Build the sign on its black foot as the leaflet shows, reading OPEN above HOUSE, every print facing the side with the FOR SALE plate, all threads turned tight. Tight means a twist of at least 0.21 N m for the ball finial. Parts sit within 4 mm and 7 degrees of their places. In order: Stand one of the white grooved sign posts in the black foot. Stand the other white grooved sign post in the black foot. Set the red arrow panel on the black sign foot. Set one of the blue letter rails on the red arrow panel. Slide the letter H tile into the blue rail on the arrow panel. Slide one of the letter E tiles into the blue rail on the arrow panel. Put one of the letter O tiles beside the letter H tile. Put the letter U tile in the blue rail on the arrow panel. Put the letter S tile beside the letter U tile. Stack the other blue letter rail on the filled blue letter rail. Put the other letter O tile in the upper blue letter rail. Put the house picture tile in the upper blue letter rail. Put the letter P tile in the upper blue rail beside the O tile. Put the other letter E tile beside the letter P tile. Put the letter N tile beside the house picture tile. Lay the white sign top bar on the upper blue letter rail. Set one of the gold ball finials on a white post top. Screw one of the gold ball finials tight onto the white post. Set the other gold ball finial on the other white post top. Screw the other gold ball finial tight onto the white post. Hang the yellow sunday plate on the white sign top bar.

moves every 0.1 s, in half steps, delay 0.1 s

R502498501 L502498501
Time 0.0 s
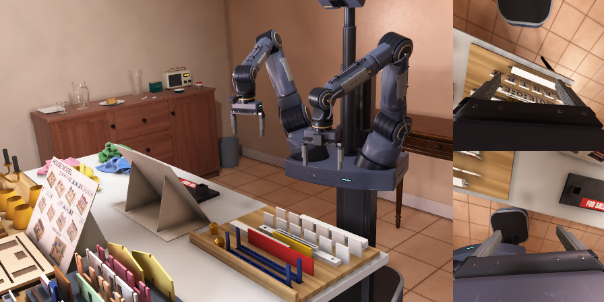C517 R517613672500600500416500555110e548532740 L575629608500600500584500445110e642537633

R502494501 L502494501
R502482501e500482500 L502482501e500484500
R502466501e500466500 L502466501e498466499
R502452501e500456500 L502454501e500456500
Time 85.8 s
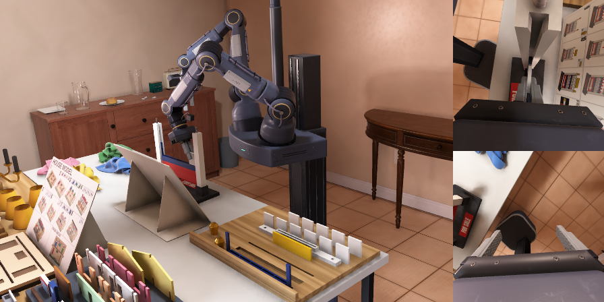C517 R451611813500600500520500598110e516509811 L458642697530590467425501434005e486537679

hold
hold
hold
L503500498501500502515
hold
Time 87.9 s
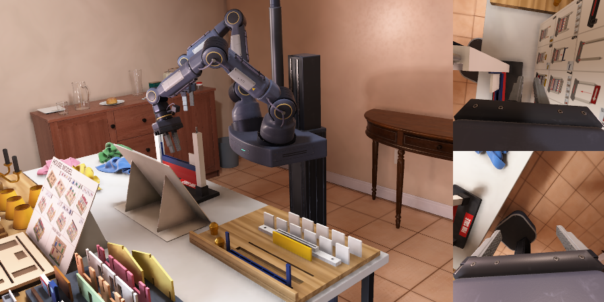C517 R451611813500600500520500598110e516509811 L444628673524594474424501435020e494532662

L545518410510500510500
L561520413511502512500
L567518423511502512500
L571518427512502509500
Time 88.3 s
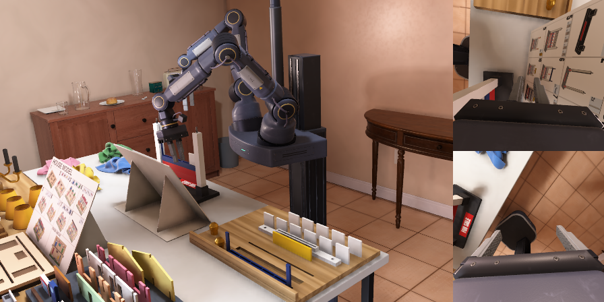C517 R451611813500600500520500598110e516509811 L454632653516597482423500436020e507527649

L576518431512502509500
L579520432510500510500
L581518436510500510500
L584518436512502509500
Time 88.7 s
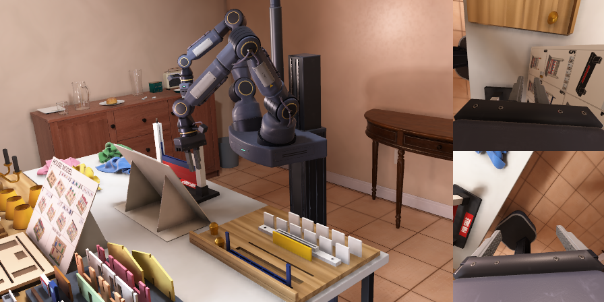C517 R451611813500600500520500598110e516509811 L470636638508599490423500437020e523523641

L583518439511502507500
L583518439511500507500
L584518441512500509500
L586518442510502510500
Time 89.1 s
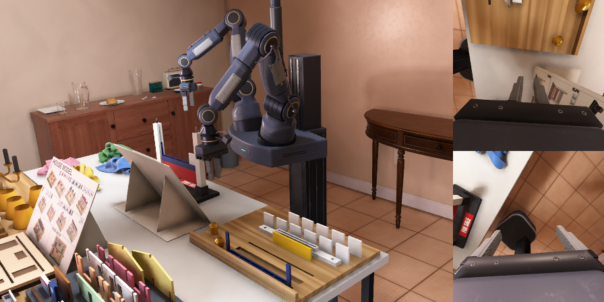C517 R451611813500600500520500598110e516509811 L487641625502600499422501437020e538522636

L585518440510502510500
L585518440512502509500e564514475
L585518440512502509500e575522469
L588518441512500509500e582530467
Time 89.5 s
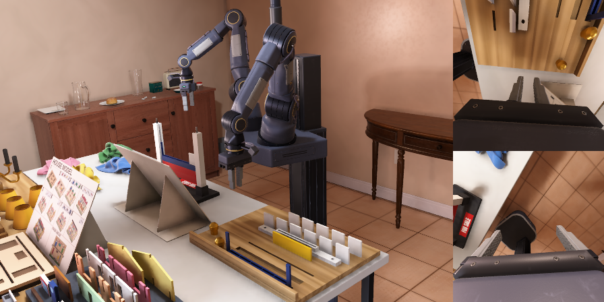C517 R451611812500600500520500598110e516509811 L505645612494600508421500438020e552525630

L588520441512500509500e588538468
L586520442509502508500e589546470
L586526442508502507500e590554472
L583532444507500505500e586564474
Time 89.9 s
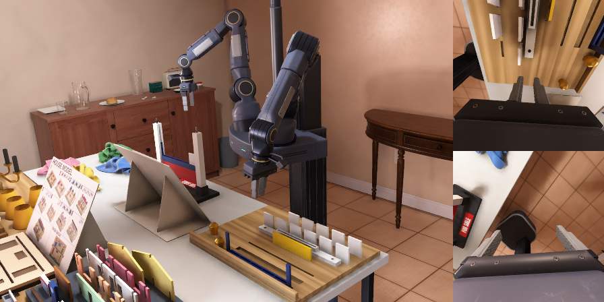C517 R451611812500600500520500598110e516509811 L524649599488598516420500439020e571535624

L570542453505500504500e571566476
L547550469e540554477
L523548484500500500500
L509536495
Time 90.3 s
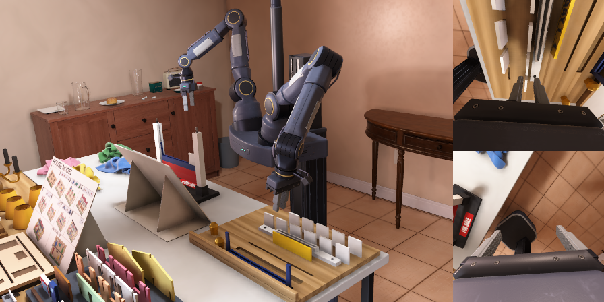C517 R451611812500600500520500598110e516509811 L537659590485597520420500440020e581547619

L502520499
hold
hold
hold
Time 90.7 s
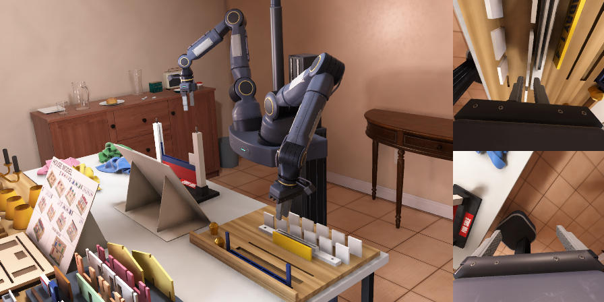C517 R451611812500600500520500598110e516509811 L537663589486597520420500439020e581549617

hold
hold
L500498504
hold
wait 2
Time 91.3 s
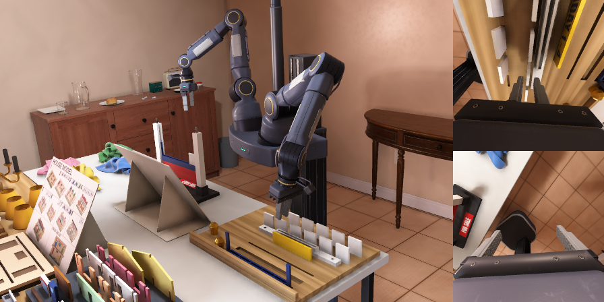C517 R451611812500600500520500598110e516509811 L537663589486597520420500439020e581548618

L499506503
L500514504
L500524504500498500500
L501530502
L501526502
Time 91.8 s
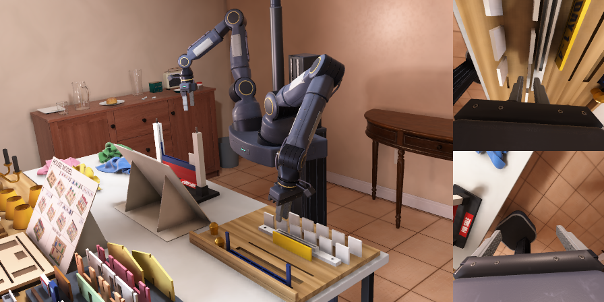C517 R451611812500600500520500598110e516509811 L537667590486597520421501439020e581552616

L499518503
hold
L501502502
hold
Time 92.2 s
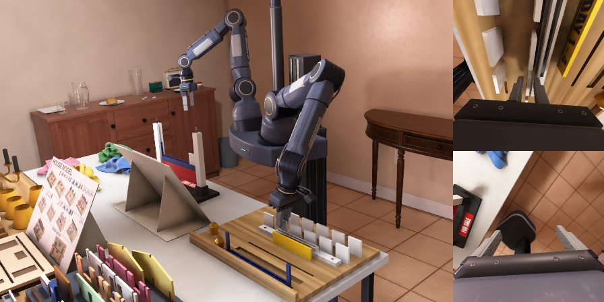C517 R451611812500600500520500598110e516509811 L537670590485597519421500439020e581554615

L501498502500500500480
hold
hold
hold
hold
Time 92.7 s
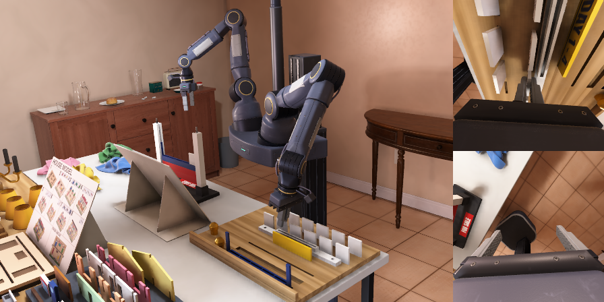C517 R451611812500600500520500598110e516509811 L537670590485597520421501439005e581554615

hold
L501494502
L501486502
L501474502
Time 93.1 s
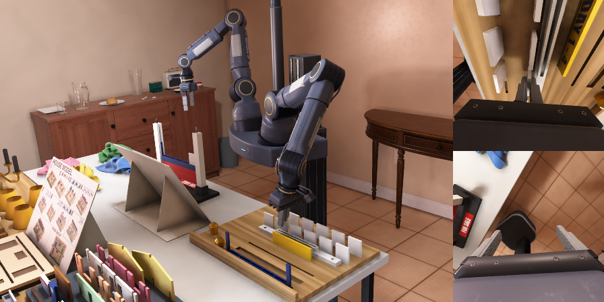C517 R451611812500600500520500598110e516509811 L537669590485597520421501439005e581553615

L500462500
L497444502
L488426507
L470418517e503454533
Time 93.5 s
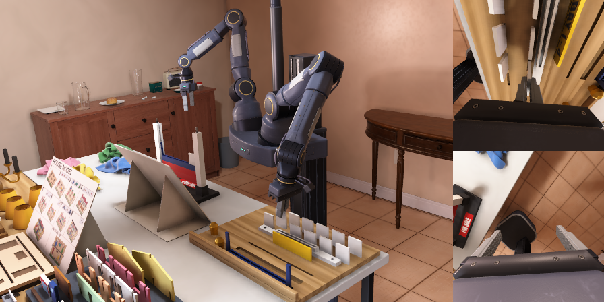C517 R451611812500600500520500598110e516509811 L536658590485597519421500439005e580544620

L449418527e495458528
L430428535
L415444541
L408460545
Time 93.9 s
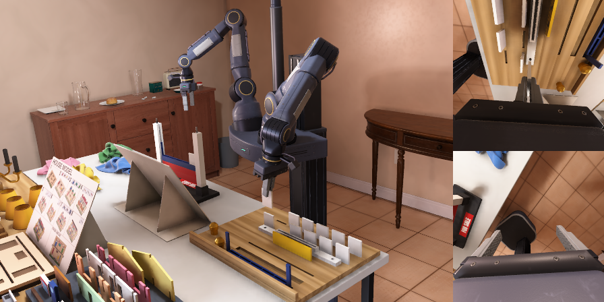C517 R451611812500600500520500598110e516509811 L521643597486597519421501439005e576535625

L403466548
L403474548501498502500
L401480549
L401486549
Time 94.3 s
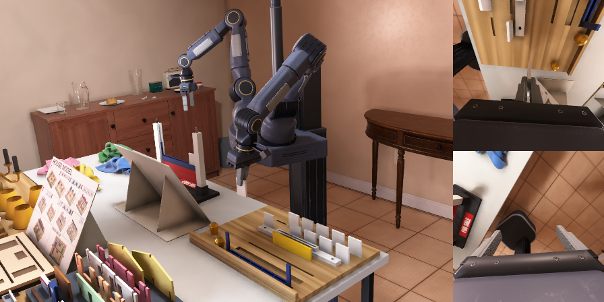C517 R451611812500600500520500598110e516509811 L500637608485597520422501438005e565533623

L402488551500498500500
L402488554
L408490557
L409490563e439514491
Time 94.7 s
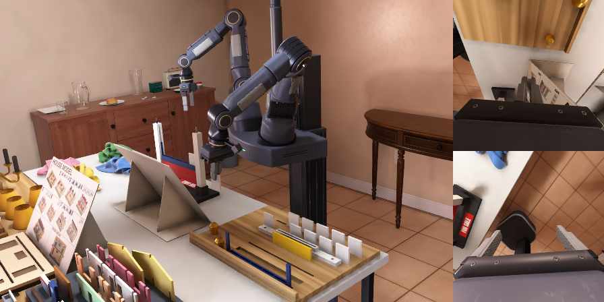C517 R451611812500600500520500598110e516509811 L479635619486597520422501437005e552535620

L412488568498498501500e437512494
L419488571
L423488578
L427488583
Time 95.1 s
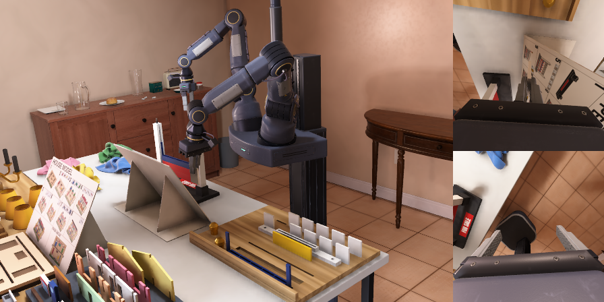C517 R451611812500600500520500598110e516509811 L460633635486597519423501437005e537537621

L434488586501498502500
L439488592
L444490596
L451490599
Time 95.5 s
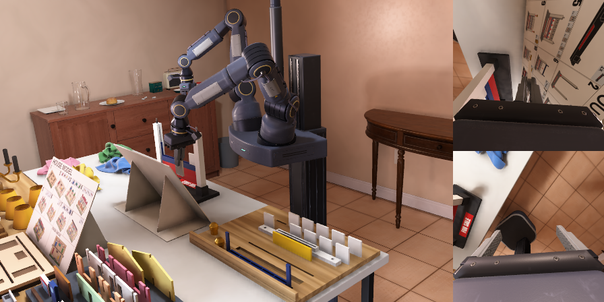C517 R451611812500600500520500598110e516509811 L447631655485597519423501436005e523538625

L458488600
L464488603500498500500
L471490604
L475490606
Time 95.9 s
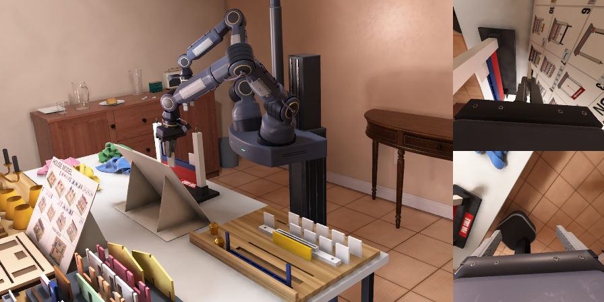C517 R451611813500600500520500598110e516509811 L438629677485597519424501435005e510537634

L477490610
L481488608501498502500
L481490608
L480490610
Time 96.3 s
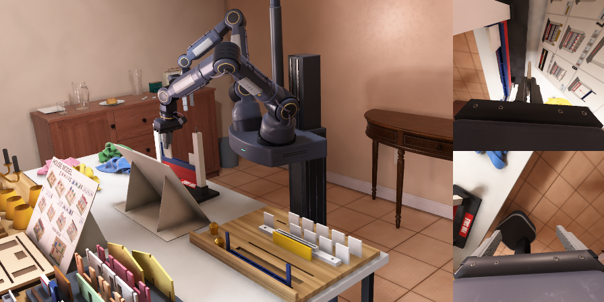C517 R451611813500600500520500598110e516509811 L433627701485597519424500435005e498536647

L481492608
L482496607e460494587
L482504602e469486603
L484516590e473494598
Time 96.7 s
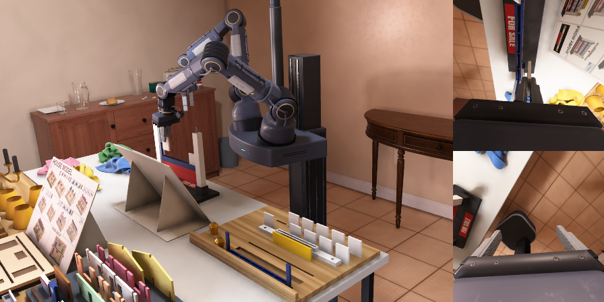C517 R451611813500600500520500598110e516509811 L429627724485597519424501435005e490535666

L489534561e476506571
L495540532e481512543
L501534511
L503520501500498500500
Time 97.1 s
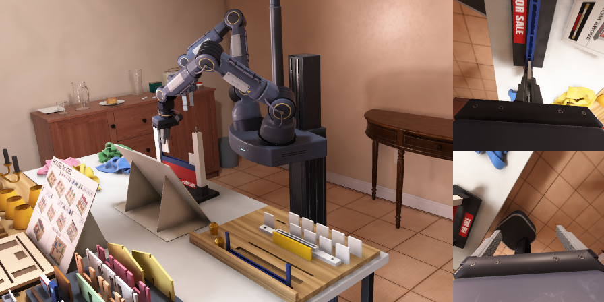C517 R451611813500600500520500598110e516509811 L427634733484597519424500435005e486537677

hold
hold
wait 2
L503498498
L504498495
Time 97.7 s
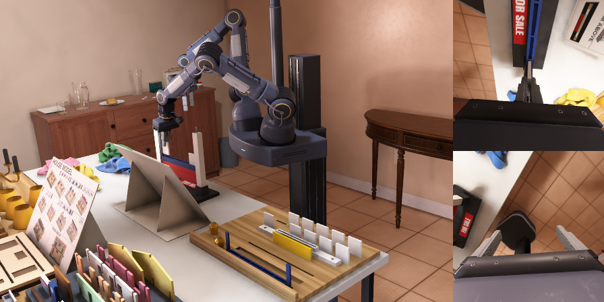C517 R451611813500600500520500598110e516509811 L427635733485597518425500434005e485537677

hold
hold
hold
L502500499
L501502502
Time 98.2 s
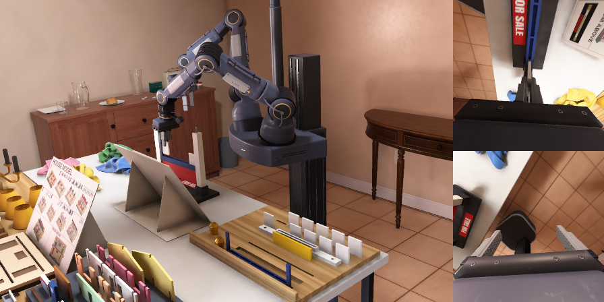C517 R451611813500600500520500598110e516509811 L427635733485597518425500434005e485537677

L499506503
L499508503500502500500
L500508500
L502508499
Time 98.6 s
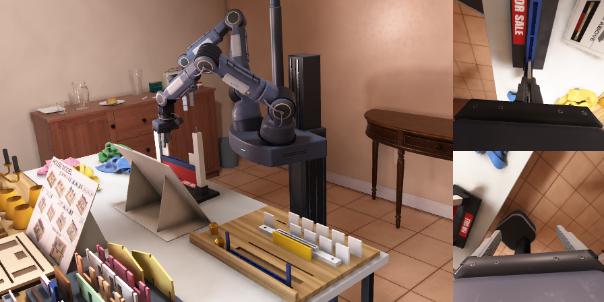C517 R451611813500600500520500598110e516509811 L426637733485597518424501435005e484539677

L502510499
L502510499
L502510499
L502508499
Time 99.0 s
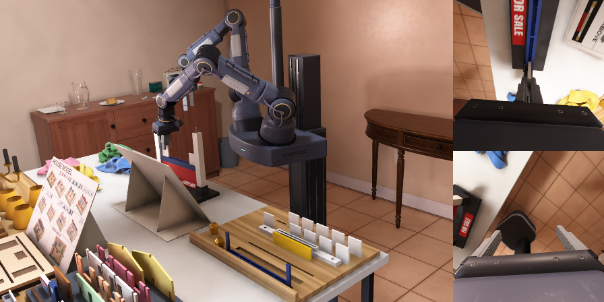C517 R451611813500600500520500598110e516509811 L426640733485597518424501435005e483540678

L502506499
L503506498
hold
hold
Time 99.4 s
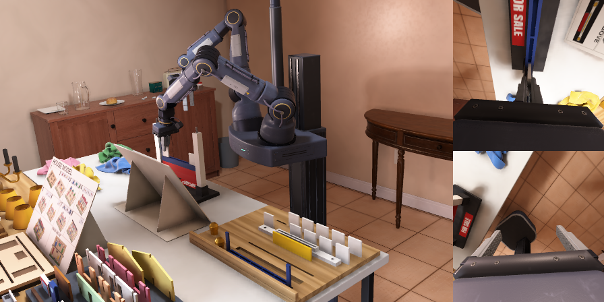C517 R451611813500600500520500598110e516509811 L426641733485597519424501435005e483540678

hold
hold
L502500499500500500515
hold
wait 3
